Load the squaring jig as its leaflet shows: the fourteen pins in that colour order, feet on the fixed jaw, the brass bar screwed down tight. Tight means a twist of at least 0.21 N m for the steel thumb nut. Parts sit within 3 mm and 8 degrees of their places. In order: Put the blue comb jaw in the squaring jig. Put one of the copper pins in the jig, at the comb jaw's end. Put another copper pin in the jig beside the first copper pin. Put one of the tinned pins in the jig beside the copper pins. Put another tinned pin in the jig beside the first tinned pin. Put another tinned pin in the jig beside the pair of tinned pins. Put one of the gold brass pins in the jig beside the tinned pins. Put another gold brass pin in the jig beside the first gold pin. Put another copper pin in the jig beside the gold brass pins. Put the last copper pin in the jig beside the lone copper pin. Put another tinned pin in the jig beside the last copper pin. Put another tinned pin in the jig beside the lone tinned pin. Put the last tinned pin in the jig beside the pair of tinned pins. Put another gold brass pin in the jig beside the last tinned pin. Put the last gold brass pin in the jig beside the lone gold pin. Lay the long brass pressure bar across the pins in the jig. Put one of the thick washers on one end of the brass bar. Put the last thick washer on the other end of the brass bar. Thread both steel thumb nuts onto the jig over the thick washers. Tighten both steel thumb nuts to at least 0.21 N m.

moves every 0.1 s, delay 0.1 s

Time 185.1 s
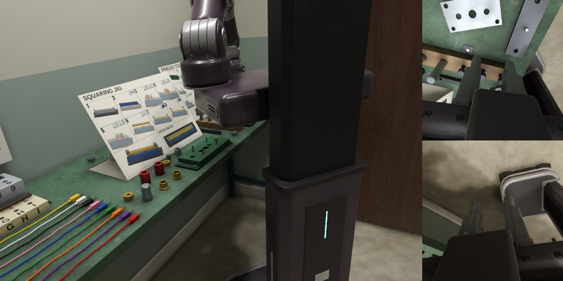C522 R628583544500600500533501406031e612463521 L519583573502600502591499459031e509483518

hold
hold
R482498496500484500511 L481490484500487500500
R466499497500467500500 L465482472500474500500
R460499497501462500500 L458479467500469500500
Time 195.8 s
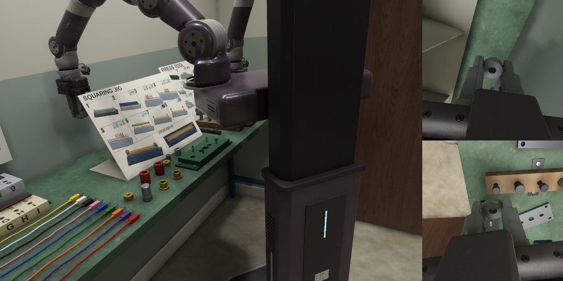C522 R521583552500600499407500536026e546467524 L382568495498600502407497537026e436470473

R524499560502485500500 L524449495504500506500
R525499560502485500500 L533456494503500505500
R524499560501484500500 L544468495
R524500560501484500500 L557484496499500498500
R519500547501488500500 L564496500498500496500
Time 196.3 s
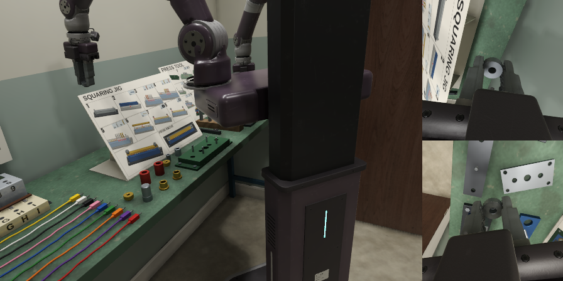C522 R533582585500600499400500507026e554477542 L397543493488599507408486536026e458449465

R509500522 L566501505498500495500
R503499505 L564506511498500495500
L560513517498500496500
L556517523499500496500
L555519528500499496500
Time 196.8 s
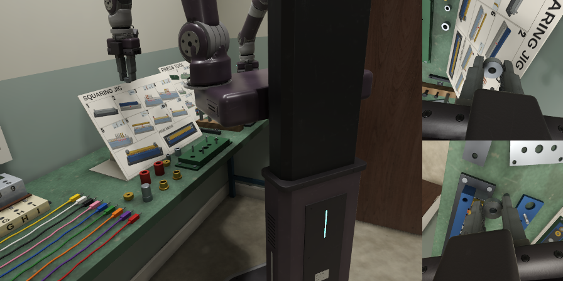C522 R537582598500600500400500496026e557482547 L431545499494600503407493536026e476442465

L555520529500499497500
L555521529499500497500
L553521530500500496500
L551523532500500497500
L549525534500500498500
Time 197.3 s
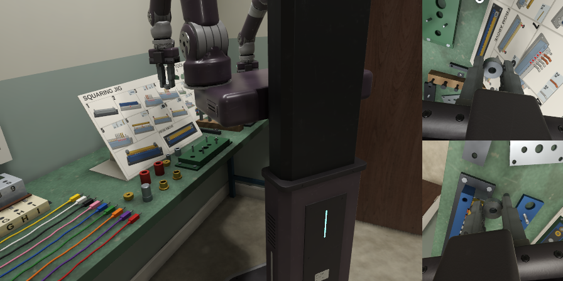C522 R537582598500600500400500496026e557483548 L460557516498600500407498535026e482446476

L547527535
L544529536
L542530538502499499500
L541531538
L541531538
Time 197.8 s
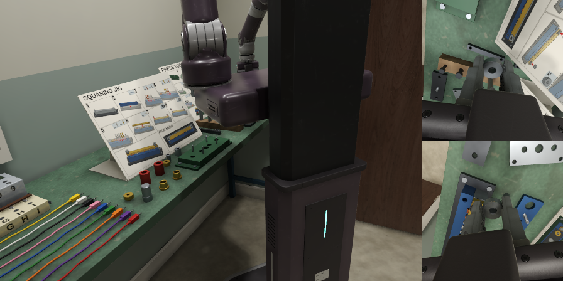C522 R537583598500600500400500496026e557482547 L484572537499600499406500535026e490458497

L532524529
L515511514
hold
L500499498
hold
